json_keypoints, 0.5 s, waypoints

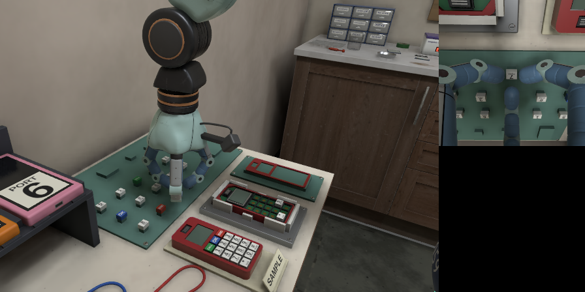R 477 39 22, 0 0 -100, 54 84 0, 20, tips 0 -18 133, 15 9 133, -15 9 133. Base. Camera 252 431 345, 33 -82 -46, -92 -40 6
{"arm": {"points": [476.7, 38.7, 142.2, 466.2, 22.1, 22.2, 487.6, 55.4, 22.2], "thumb": [0.0, -18.0, 132.7], "index": [15.2, 8.9, 132.7], "middle": [-15.5, 8.9, 132.8]}, "base": [0.0, 0.0, 0.000]}

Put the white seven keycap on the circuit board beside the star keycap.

{"arm": {"points": [477.6, 38.8, 131.4, 466.9, 22.4, 11.3, 488.5, 55.4, 11.4], "thumb": [0.0, -18.1, 132.8], "index": [15.1, 9.2, 132.6], "middle": [-15.5, 8.4, 132.7]}, "base": [-0.2, -0.2, 0.000]}
